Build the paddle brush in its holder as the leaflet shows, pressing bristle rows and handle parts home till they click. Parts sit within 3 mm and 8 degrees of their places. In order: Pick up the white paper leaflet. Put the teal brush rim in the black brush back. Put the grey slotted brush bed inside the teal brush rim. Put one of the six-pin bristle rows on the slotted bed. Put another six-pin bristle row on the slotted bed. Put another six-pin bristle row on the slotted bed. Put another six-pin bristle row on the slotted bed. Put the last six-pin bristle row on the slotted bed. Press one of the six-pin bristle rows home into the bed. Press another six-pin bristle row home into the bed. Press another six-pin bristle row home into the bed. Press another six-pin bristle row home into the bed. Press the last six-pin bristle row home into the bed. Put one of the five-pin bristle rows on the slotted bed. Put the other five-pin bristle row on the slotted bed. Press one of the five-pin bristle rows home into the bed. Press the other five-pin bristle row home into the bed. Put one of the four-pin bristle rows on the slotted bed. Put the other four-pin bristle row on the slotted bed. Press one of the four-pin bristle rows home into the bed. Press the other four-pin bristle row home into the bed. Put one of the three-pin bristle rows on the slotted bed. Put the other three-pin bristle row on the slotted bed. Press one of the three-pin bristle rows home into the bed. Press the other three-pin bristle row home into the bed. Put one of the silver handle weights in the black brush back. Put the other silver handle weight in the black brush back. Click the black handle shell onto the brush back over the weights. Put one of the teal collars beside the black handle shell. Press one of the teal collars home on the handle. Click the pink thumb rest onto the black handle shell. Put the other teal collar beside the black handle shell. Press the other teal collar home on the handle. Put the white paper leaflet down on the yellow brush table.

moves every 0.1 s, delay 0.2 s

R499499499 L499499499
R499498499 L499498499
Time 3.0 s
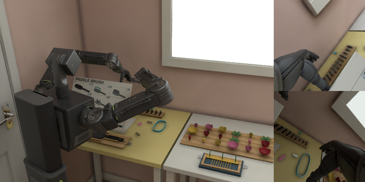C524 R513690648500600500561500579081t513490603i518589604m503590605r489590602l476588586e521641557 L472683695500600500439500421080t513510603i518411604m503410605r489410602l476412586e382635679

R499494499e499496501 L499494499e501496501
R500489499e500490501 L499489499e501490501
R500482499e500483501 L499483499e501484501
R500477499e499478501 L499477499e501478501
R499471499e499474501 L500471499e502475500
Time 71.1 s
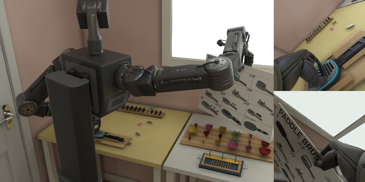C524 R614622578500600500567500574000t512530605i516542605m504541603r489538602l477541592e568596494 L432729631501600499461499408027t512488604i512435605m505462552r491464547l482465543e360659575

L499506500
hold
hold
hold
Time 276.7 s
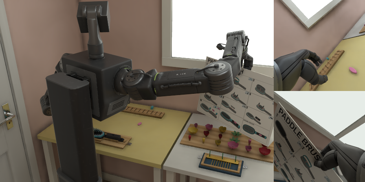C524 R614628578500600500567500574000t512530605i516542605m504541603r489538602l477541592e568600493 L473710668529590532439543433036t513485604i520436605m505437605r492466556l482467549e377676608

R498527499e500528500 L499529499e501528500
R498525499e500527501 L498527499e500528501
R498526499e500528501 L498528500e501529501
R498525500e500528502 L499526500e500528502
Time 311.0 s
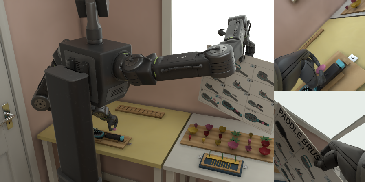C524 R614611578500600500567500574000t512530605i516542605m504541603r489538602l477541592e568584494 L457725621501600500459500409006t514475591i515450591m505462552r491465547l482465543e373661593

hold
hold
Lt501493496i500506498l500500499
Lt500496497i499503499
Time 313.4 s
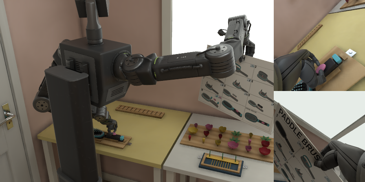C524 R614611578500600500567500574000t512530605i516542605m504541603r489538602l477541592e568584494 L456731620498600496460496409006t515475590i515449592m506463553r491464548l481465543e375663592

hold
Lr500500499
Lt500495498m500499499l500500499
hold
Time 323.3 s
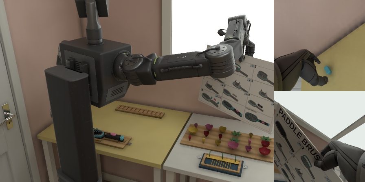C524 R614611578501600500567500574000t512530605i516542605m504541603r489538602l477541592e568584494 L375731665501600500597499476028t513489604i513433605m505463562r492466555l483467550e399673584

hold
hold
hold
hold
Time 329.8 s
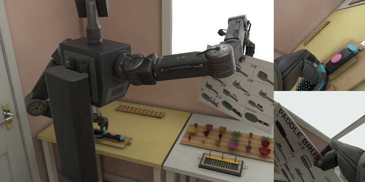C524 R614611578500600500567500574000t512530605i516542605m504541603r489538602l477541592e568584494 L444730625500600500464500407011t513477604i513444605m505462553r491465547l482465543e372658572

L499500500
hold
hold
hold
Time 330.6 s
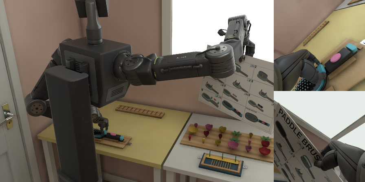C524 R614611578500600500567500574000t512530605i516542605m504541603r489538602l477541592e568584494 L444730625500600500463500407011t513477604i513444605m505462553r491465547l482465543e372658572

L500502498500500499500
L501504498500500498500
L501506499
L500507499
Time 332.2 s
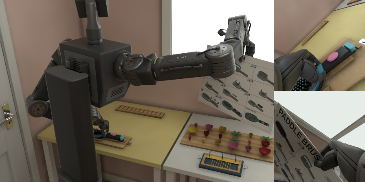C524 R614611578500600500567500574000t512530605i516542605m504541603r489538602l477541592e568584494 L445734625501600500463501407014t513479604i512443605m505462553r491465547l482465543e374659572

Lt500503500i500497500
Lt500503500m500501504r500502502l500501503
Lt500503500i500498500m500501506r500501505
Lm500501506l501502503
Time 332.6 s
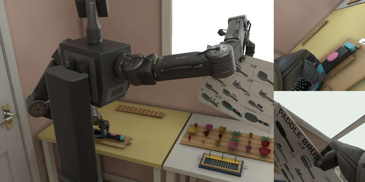C524 R614611578500600500567500574000t512530605i516542605m504541603r489538602l477541592e568584494 L445734625501600500463500407017t513481604i512440605m505462553r491465547l482465543e374659572

L498498500m500500505r500500503l501501504
L498495500r500500502
L498490500m500500502r500500502
L499486500500500501500r500500502l500500501
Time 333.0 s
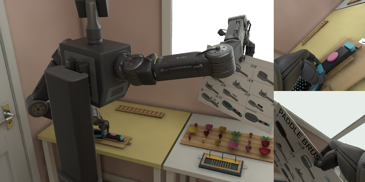C524 R614611578500600500567500574000t512530605i516542605m504541603r489538602l477541592e568584494 L445734625501600500463501407020t512483604i512438605m505464560r491466552l482467547e373659572

L499486500t500496500i500505500m500500501r500500502l500500501
L499491499
L498496499i500505500
Lt500497501i500505500
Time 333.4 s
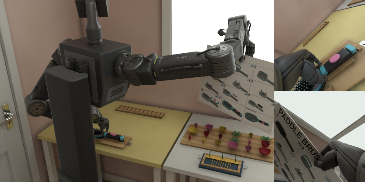C524 R614611578500600500567500574000t512530605i516542605m504541603r489538602l477541592e568584494 L445730625501600500463500407019t513483604i512439605m505464562r491466555l482467550e372658572

Lt500497501i500505500
Lt500496500i500506500
Lt500495500i501506500
Lt500494500i501506500
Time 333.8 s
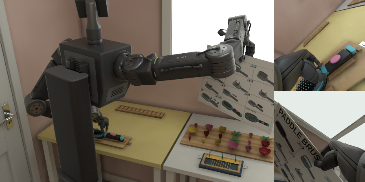C524 R614611578500600500567500574000t512530605i516542605m504541603r489538602l477541592e568584494 L445729625500600500463500407011t513479605i513445606m505464562r491466555l482467550e372658572

Lt500495500
Lt500495500
Lt500496499i500504499
Lt501490496i502511496m500500498r500500499l500500499
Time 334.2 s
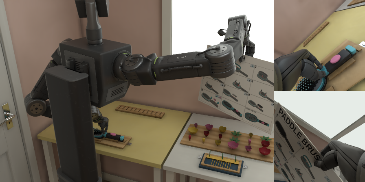C524 R614611578500600500567500574000t512530605i516542605m504541603r489538602l477541592e568584494 L445729625500600500463500407002t513472605i514452606m505463562r491466555l482467550e372658572

L499501500t500497499i500503499m499500500r500500501l501500500
L499503500t500493498i501506498m500500499r500500499l500500499
L499506500t500498500i500501500m500500497r500500497l500500498
L498507500m500500497r500500497l500500498
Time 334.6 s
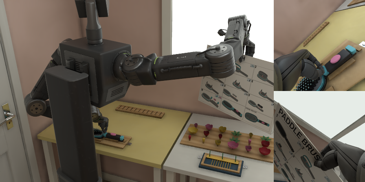C524 R614611578500600500567500574000t512530605i516542605m504541603r489538602l477541592e568584494 L445729625500600500463500407000t513467603i514457604m505463561r491466555l482467550e372658572

L498507500t500502501i499496501m500500502r500500502l500500501
L498509500i499495501r500500502
L498511500i499494501
L497512500t500502501i499494502r500500501
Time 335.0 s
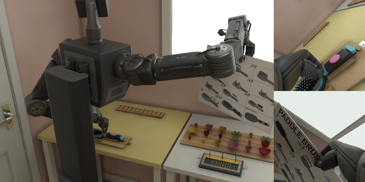C524 R614611578500600500567500574000t512530605i516542605m504541603r489538602l477541592e568584494 L445730625501600500463500407000t513467604i514457604m505464560r492466553l482467548e372658572

Li499494502
L498512501t501499500i500499500
Lt501493498i501506498m500500498r500500498l501500498
Lt502489496i502510496m500500497
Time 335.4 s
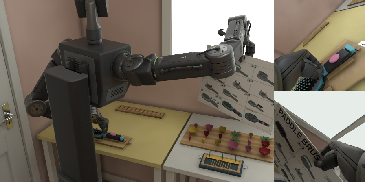C524 R614611577501600500567499574000t512530605i516542605m504541603r489538602l477541592e568584494 L445730624501600500463501407000t513466604i514456604m505463562r492466555l482467550e373658572

Lt502486495i502513495r500500497
Lt502487495i502511495m500500497l501500498
L498509501t502489496i502509496r500500498
L498504501t501491497i501507497m500500497r500500498l500500498
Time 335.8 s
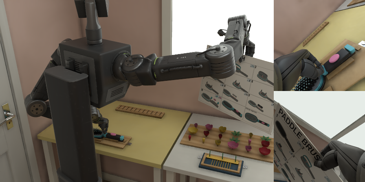C524 R614611577501600500567499574000t512530605i516542605m504541603r489538602l477541592e568584494 L445730624501600500463501407000t512465603i514457604m505463560r492466553l482467548e373658572

L498500501t501493498i501506498m500500499
L498498501500500501500t501499499i500499499m500500502r500500501l500500501
L498497501t501507501i499492501m500501503r500499503
L498495500t500509501i498490501m500501504r500500503l500499503
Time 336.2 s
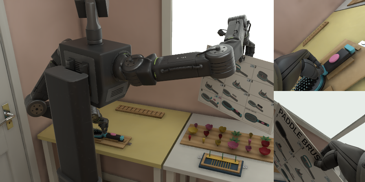C524 R614611578500600500567500574000t512530605i516542605m504541603r489538602l477541592e568584494 L445730624501600500463500407000t512465603i514457604m505463557r492467551l482467546e372658571

L499492499r500499503l500500503
L499489499m500500502r500500502l500500501e495496504
L503483497502502499500t500502500m500499501l500500501e494495502
L509476493504504497500i500499500l500500501
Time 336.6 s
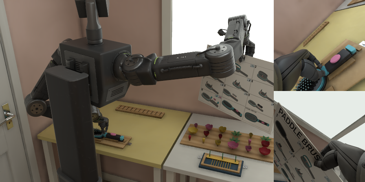C524 R614611578500600500567500574000t512530605i516542605m504541603r489538602l477541592e568584494 L445729625500600500463500407004t513473604i513448605m505464561r492466554l482467549e372658571

L519472487508508494500
L529473480512511492500
L535476475515514491500
L539477473516515490500
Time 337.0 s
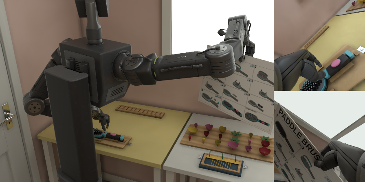C524 R614611578500600500567500574000t512530605i516542605m504541603r489538602l477541592e568584494 L448722623502600504459504409007t513475604i513447605m505463562r492466555l482467550e371656570

L540478473516515489500e509499481
L540478473516515489500e506501491
L535484476515514490500e506503494
L527494481512511492500e506504498
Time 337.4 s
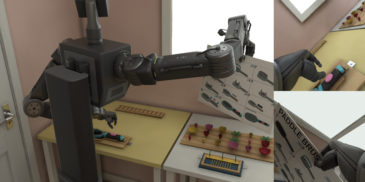C524 R614611578500600500567500574000t512530605i516542605m504541603r489538602l477541592e568584494 L460714615514597519447524419007t513475604i513446605m505463562r492466555l482467550e374655562

L517501486508508494500e505505501
L509503492
hold
hold
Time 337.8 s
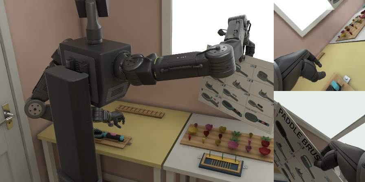C524 R614611578500600500567500574000t512530605i516542605m504541603r489538602l477541592e568584494 L471710609526591531440540431007t513475604i513446605m505463562r492466555l482467550e376656561

hold
hold
B498503502
B494512506
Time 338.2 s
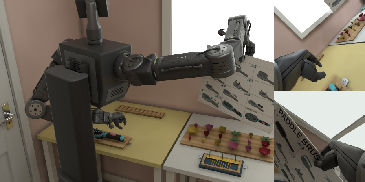C524 R614611578500600500567500574000t512530605i516542605m504541603r489538602l477541592e568584494 L472711608528591532439542433007t513475604i513446605m505463562r492466555l482467550e376657562

B487524513
B481536519
B475546525
B472552528
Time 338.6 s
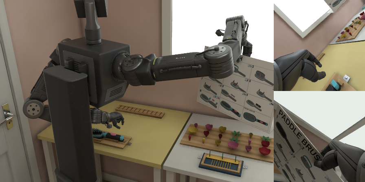C524 R610612581500600500566500576000t512530605i516542605m504541603r489538602l477541592e563584497 L467711609527591532440542432007t513475604i513446605m505463562r492466555l482467550e370657562

B470554529
B471553528
L502500498 B474548526
Ri501491496r502496498 B478540522
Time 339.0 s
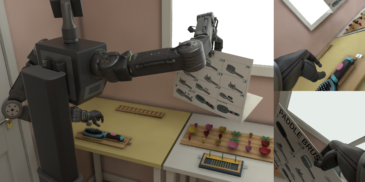C524 R580610600501600500559500581000t512530605i516542605m504541603r489538602l477541592e543584512 L437711617525591534446542427007t513475604i513446605m505463562r492466555l482467550e345657561

B484530517
B491518510
Rt500516494i499493497r501496497
hold
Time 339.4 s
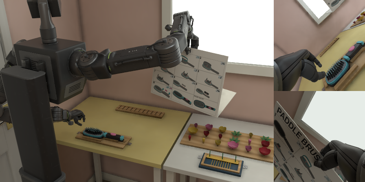C524 R557610613501600500554499584000t513530605i519542605m504541603r490538602l477541592e526584523 L412711620523591535451542424007t513475604i513446605m505463562r492466555l482467550e326657559

Ri498494498
hold
hold
Ri499489496m500497499r500498498
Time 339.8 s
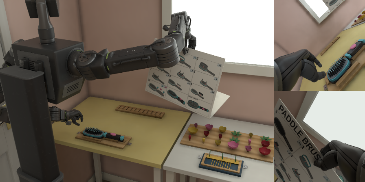C524 R556611614500600500554500584000t513531604i519543606m504542603r490539602l477541592e524584524 L412711620522591536451542423007t513475604i513446605m505463562r492466555l482467550e324657559

hold
hold
Ri497492497r500499500
Rt499517494i497495498m500498498r501497499
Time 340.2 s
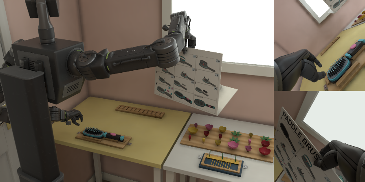C524 R555610614501600500554499584000t514531605i520542606m504541603r490538600l477541592e524584524 L411711620522591536451542423007t513475604i513446605m505463562r492466555l482467550e324657559

Rt499517494r501496498l503499499
Ri499493497r501496498l501499500
hold
Ri499491496r500498499l499501500 E493500
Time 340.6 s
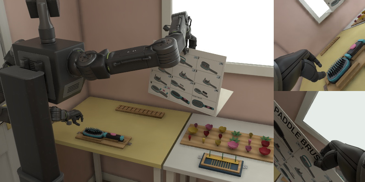C524 R556611614500600500553500585000t513531605i518542606m503541603r490539601l477541591e524584524 L411711620522591536451542423007t513475604i513446605m505463562r492466555l482467550e324657559

E470500
Ri499493498l499500500 E437500
E407500
E390500
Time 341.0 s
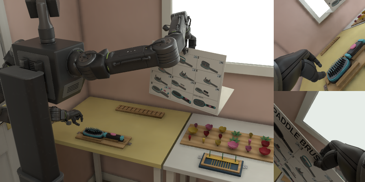C524 R556611614500600500553500584000t513530605i519541605m503541602r489539601l477541591e524584524 L411711620522591536451542423007t513475604i513446605m505463562r492466555l482467550e324657559

E394500
R498498499 E419500
hold
hold
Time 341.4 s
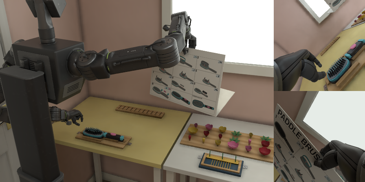C524 R556611614500600500553500584000t513531605i519543606m503541602r489539601l476541591e524584524 L411711620522591536451542423007t513475604i513446605m505463562r492466555l482467550e324657559

hold
hold
hold
hold
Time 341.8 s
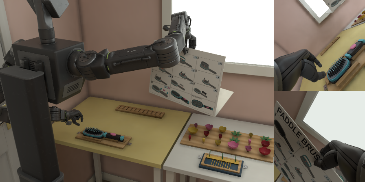C524 R556611614500600500553500585000t513531605i519543606m503541602r489539601l476541591e524584524 L411711620522591536451542423007t513475604i513446605m505463562r492466555l482467550e324657559

hold
L497503493495498500500
Ri498491497m501496498l501500500 L496507487490496500500
L494511480484494500500
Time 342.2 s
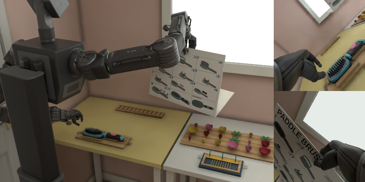C524 R556611614500600500553500584000t513531605i519543606m503541602r489539601l476541591e524584524 L411711620522591536451542423007t513475604i513446605m505463562r492466555l482467550e324657559

L493513476480493501500
L493514474478492501500
L493514474478492501500e497501503
L493514476480493501500e492504508
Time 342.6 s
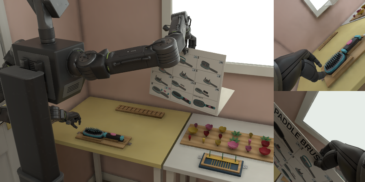C524 R556611614500600500553500584000t513531605i519542605m504541602r489539601l477541591e524584524 L408714616515596525454529416007t513475604i513446605m505463562r492466555l482467550e323656558

L494512479482494501500e492504508
L495507486
L497503492493498500500
hold
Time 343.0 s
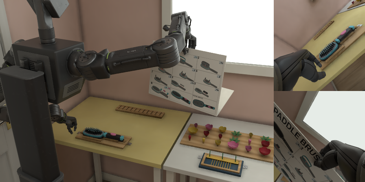C524 R556611614500600500553500584000t513531605i519542605m504541602r489539601l477541591e524584524 L402719609503600505459506409007t513475604i513446605m505463562r492466555l482467550e322657559

hold
hold
hold
R484502498500499500500
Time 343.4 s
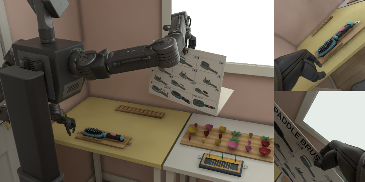C524 R556611614500600500553500585000t513531605i519542605m504541602r489539601l477541591e524584524 L401720608500600500461500408007t513475604i513446605m505463562r492466555l482467550e322657560

R468507498500498500500
R450512497500497500500t501517494r501496498
R439515497500496500500
R433517496500495500500
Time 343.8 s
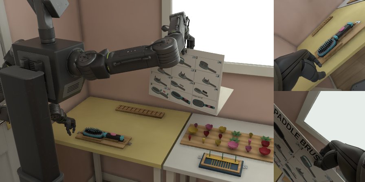C524 R553612615500600500553500585000t513531605i519542605m504541602r489539601l477541591e524584524 L401720608500600500461500408007t513475604i513446605m505463562r492466555l482467550e322657560

R431518495500495500500e493494517
R430518495500495500500e491492521
R430518496500495501500e488492526
R430518496500495501500e485492530
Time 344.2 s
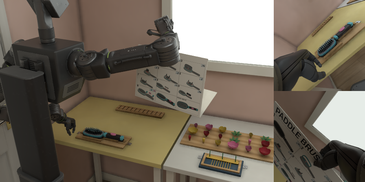C524 R534618623501600500549500587000t513530605i519542605m504541602r489538601l477541591e525584528 L401720608500600500461500408007t513475604i513446605m505463562r492466555l482467550e322657560

R430519496500495501500e482492533
R430519495500495500500e479492536
R429518495501495500500e475493539
R429518495501495500500e471494541
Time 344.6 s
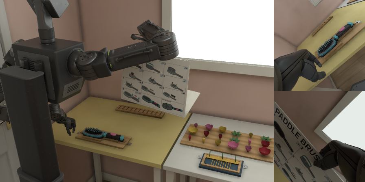C524 R513624632500600500544500590000t513530605i519542605m504541602r489538601l477541591e525581538 L401720608500600500461500408007t513475604i513446605m505463562r492466555l482467550e322657560

R429518495500495501500e467495542
R430519496500495501500e462497543
R430519496500495501500e457499543
R430519496500495500500e454503542
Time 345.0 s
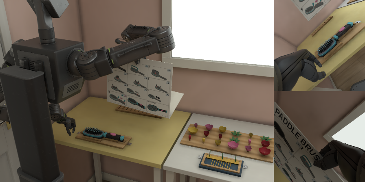C524 R492631641501600500539500592000t513530605i519542605m504541602r489538601l477541591e522579554 L401720608500600500461500408007t513475604i513446605m505463562r492466555l482467550e322657560

R430518495500495500500i497491496m500496497e452504539
R430518495501495501500e449506536
R431518495501495501500e445507533
R431519496501495501500e442510530
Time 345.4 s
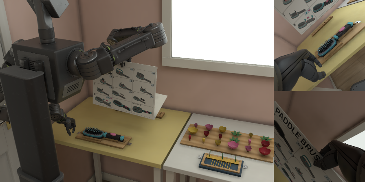C524 R471638649500600499534501594000t513530605i519542605m504541602r489538601l477541591e515579573 L401720608500600500461500408007t513475604i513446605m505463562r492466555l482467550e322657560

R431519496500495500500e440511526
R431519496500495500500e439514522
R432519496501495501500e440515517
R436523496501495501500t500518492i500492497r501498500
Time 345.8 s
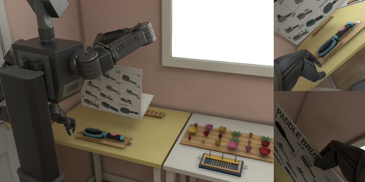C524 R450644658500600499529501596000t513530605i517541605m504540601r489538601l477541591e502582591 L401720608500600500461500408007t513475604i513446605m505463562r492466555l482467550e322657560

R444528496501496501500e449530510
R461532497e466541507
R478535498e482547505
R492535499e494545501
